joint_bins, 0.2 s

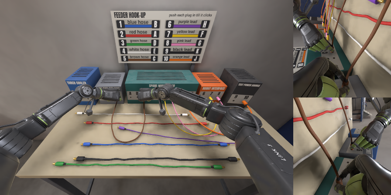R joints 77 17 -82 67 78 -32 -63, 669 28 66, 73 5 -69, -8 100 -1, 3, tips 17 34 125, 16 59 126, 7 45 63, -10 43 55, -22 42 50. L joints 66 43 -64 74 97 -42 -93, 665 202 66, 73 -1 -69, 3 100 1, 2, tips 17 -35 123, 18 -60 125, 7 -45 63, -10 -43 56, -22 -42 51. Torso joints 395. Base. Camera 106 3 517, 79 1 -62, 1 -100 0

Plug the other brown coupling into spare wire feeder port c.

129 130 127 134 122 128 136 8 128 112 134 125 145 134 128 128 128 128 128 128 128 128 128 128 131 127 134 126 129 133 8 128 142 133 127 114 134 128 128 128 128 128 128 128 128 128 128 128 128 128
